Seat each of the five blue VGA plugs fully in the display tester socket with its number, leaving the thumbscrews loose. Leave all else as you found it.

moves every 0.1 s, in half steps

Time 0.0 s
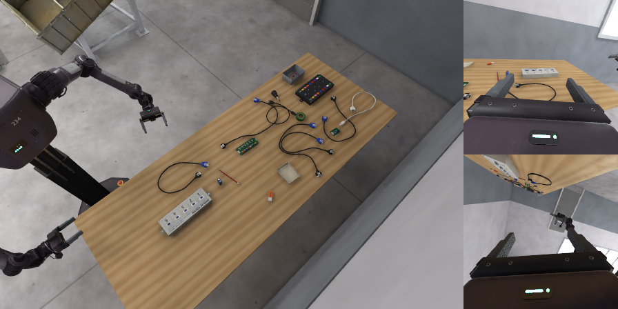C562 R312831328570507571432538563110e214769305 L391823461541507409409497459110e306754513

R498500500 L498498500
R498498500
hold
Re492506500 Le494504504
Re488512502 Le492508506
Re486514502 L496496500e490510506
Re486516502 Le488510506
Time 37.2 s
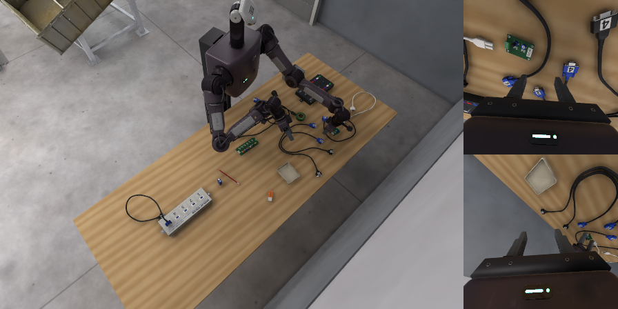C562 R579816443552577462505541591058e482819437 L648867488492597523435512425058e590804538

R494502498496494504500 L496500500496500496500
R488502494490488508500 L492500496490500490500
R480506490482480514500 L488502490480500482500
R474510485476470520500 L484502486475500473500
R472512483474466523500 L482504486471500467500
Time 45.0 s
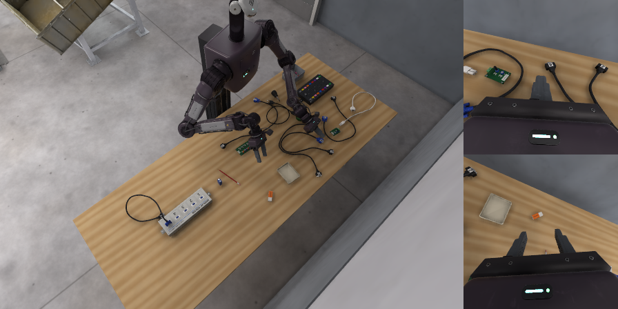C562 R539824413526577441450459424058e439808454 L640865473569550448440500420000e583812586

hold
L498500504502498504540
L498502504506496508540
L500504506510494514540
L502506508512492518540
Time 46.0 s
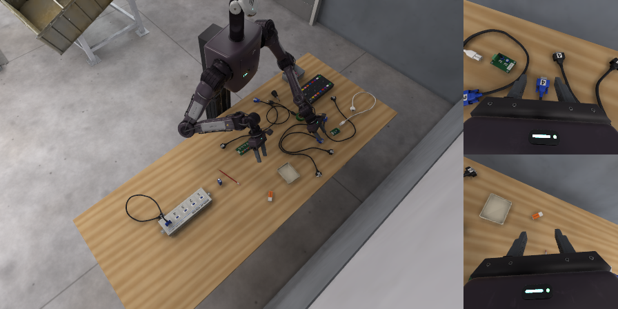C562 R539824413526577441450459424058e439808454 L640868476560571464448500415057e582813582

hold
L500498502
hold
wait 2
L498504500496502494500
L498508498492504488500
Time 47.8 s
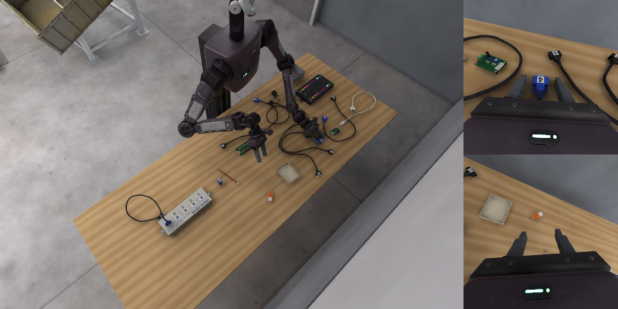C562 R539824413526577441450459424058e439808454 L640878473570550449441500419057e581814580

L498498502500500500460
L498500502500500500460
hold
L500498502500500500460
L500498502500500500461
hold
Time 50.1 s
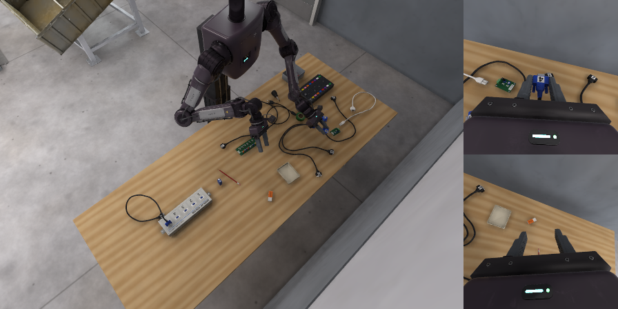C562 R539795413526577441450459424058e439783454 L640849473570550449441500419033e582788581

R500478502e498464498 L500478502e496470492
L498492502
hold
hold
hold
hold
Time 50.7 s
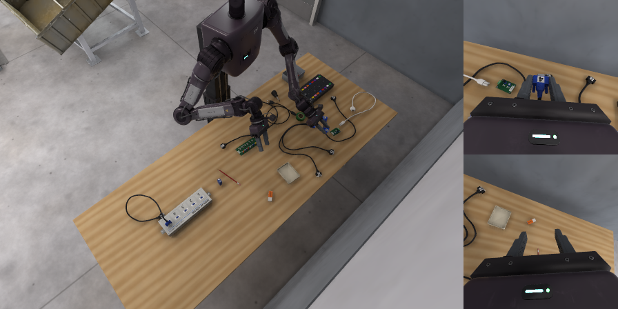C562 R539794413526577441450459424058e439778454 L640848473570550449441500419033e581784580

L500484502
L500466502
L500440502496498502500
L500414500494494504500
L500394496488490508500
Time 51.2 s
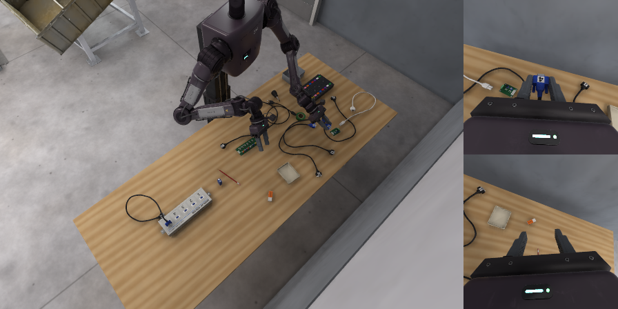C562 R539794413526577441450459424058e439778454 L640835473570550449443497418033e583782584

L500384492482486514500
L498382492476480518500
R498498502 L500386492470476521500
L500392490466474523500e484514480
L498392488468476523500e481516472
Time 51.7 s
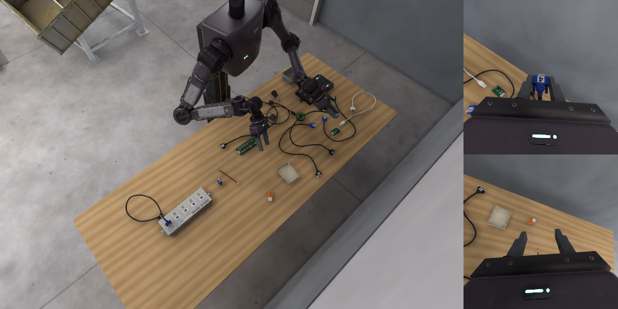C562 R539794413526577441450459424058e439778454 L641804470571550450462467413033e583782585

L498388488470482523500e483514466
L498382488472488521500e483514458
L498378488476492518500e479514446
L498372486478496516500e475512427
L498372486478500516500e472508411
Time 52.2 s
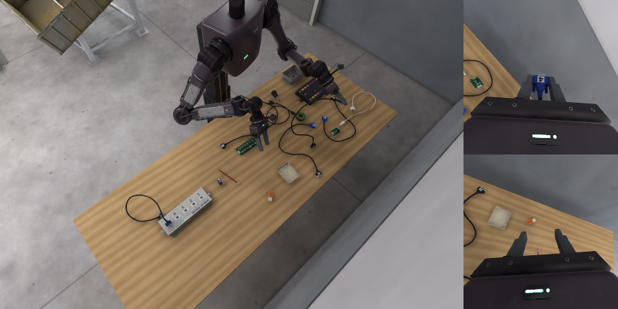C562 R539794413526577441450459424058e439778454 L641771466567550445481441422033e578786571

L500372488478500516500e472500397
L508374490480502516500e474484385
L518378494484502516500e484466382
L534384505488502516500
L548394513490502516500
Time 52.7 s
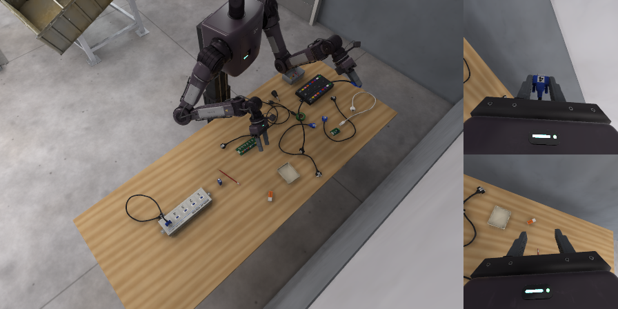C562 R539794413526577441450459424058e439778454 L645737464558550436490426433033e573779541

L566412525494500518500
L583432536500498522500
L595456546504498524500
L605478554503496526500
L609494556505494526500
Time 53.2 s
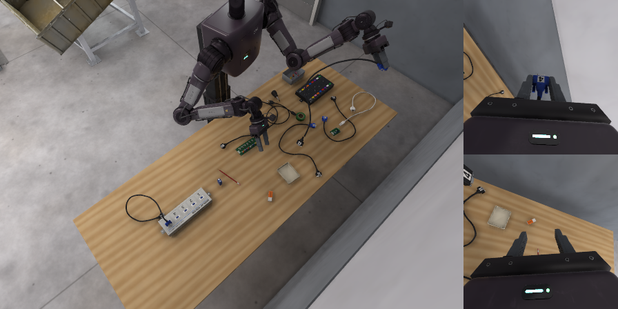C562 R539794413526577441450459424058e439778454 L666722471548560436504425434033e585755525

L609502558508494524500
L599504556508494520500
L583504550506494516500
L557502537504496510500
L534500525504496504500
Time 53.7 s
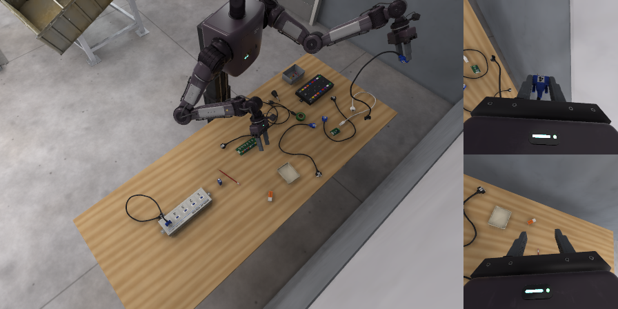C562 R539794413526577441450459424058e438778454 L693723484536573441522433429033e601735533

L514500512
hold
hold
L500500504
hold
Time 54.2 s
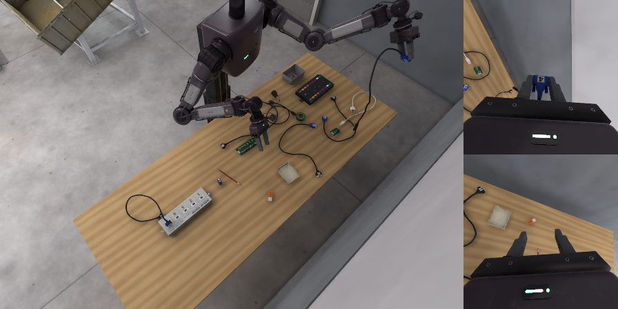C562 R539794413526577441450459424058e438778454 L695723485537574443523434429033e603734534

L498498504
hold
hold
hold
hold
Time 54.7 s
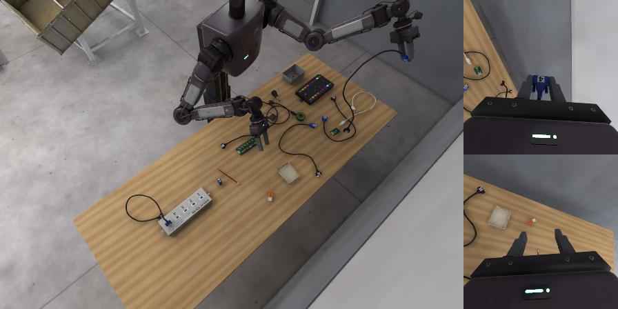C562 R539794413526577441450459424058e439778454 L696723485537574443523434429033e603734534

hold
hold
hold
hold
hold
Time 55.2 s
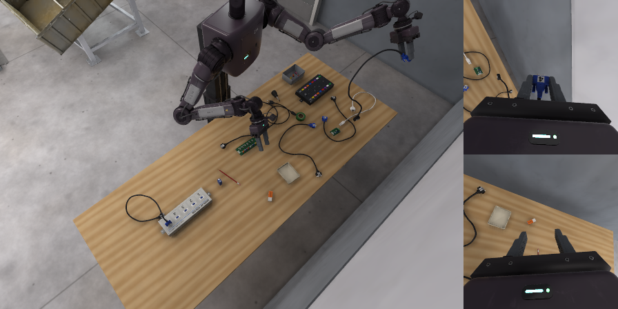C562 R539794413526577441450459424058e439778454 L696723485537574443523434429033e603734534

hold
hold
hold
hold
hold
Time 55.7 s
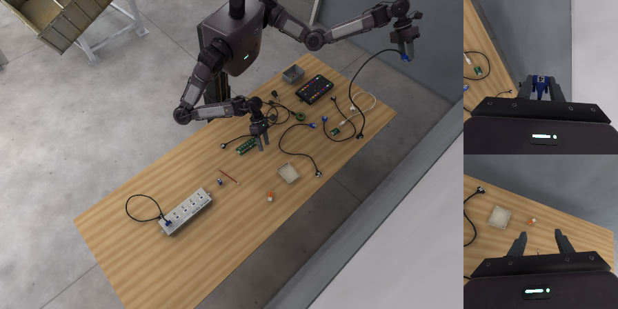C562 R539794413526577441450459424058e439778454 L696723485537574443523434429033e603734534

hold
hold
hold
hold
B501495493
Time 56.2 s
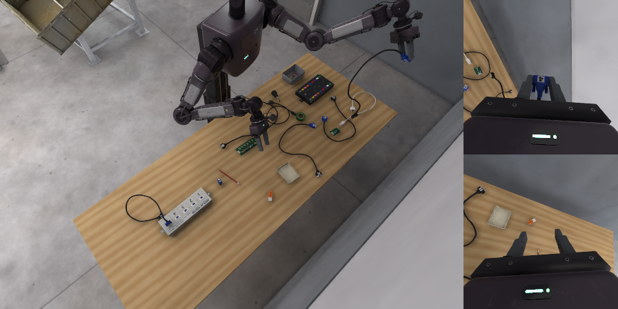C562 R539794413526577441450459424058e439778454 L696723485537574443523434429033e603734534

B502483478
B504469462
B505459450
B505456446
B504461452
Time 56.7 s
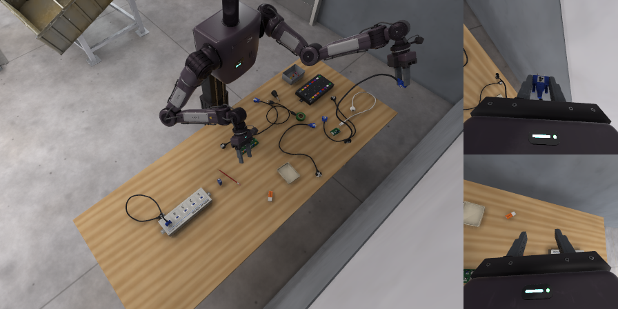C562 R511794392517577438439459432058e418779450 L676723440528574438512434426033e591734503

B503472466
B501487484
hold
B500501500
B500500498
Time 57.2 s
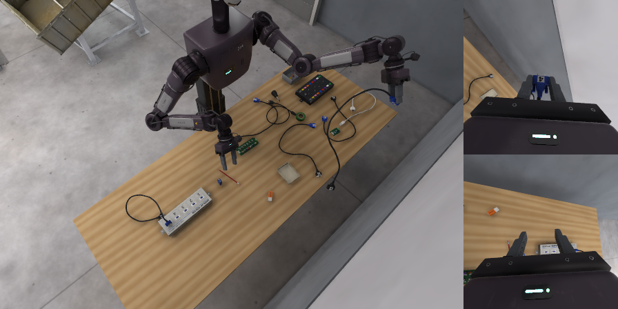C562 R498793387513576437435458436058e407777445 L667723426524573436508433426033e586734491

B500498496
B501495495
B501494494
B501493493
B501493492
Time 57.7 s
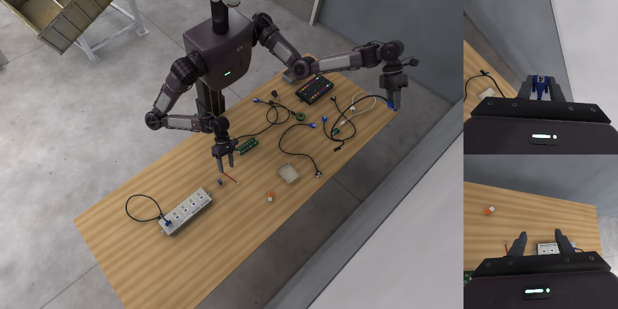C562 R492794383512577437434459438058e405778447 L661723417523574436505434425033e583734487

L506500512498500502500 B501493492
B501493491
B501493490
B501492489
B502490488
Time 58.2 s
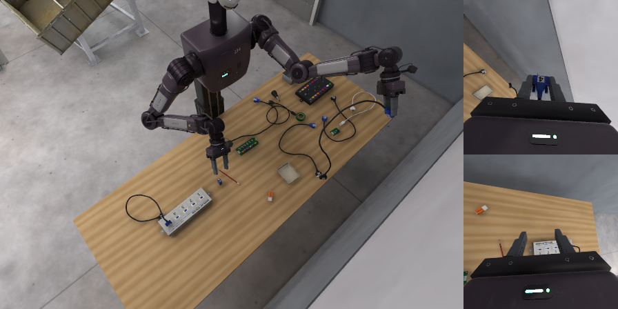C562 R486794380509577436432459440058e400778447 L656723408520573435503433426033e579734480

B502490488
B501490488
B501490487
B502490487
B502490487
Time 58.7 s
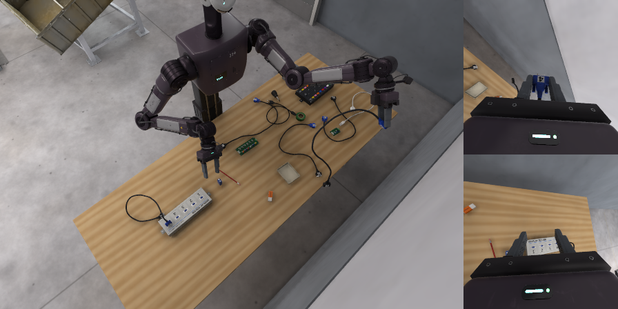C562 R476794376507577436429459443058e392778446 L647723397517573434500433425033e573734471

B501489487
L498498502 B501489487
B501490487
B502490488
B502490488
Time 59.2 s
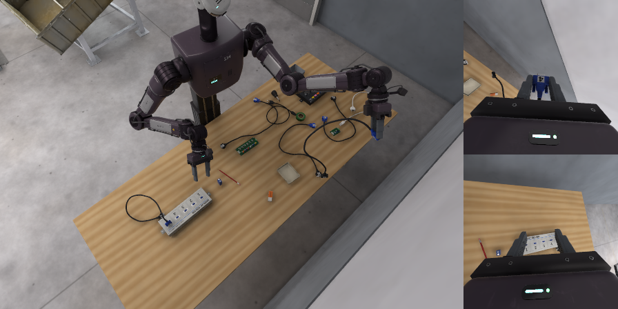C562 R465794372503577436426459447058e385778446 L637723384514573434496433426033e567734462

B501491489
B501492489
B501492490
B501492490
B501493491
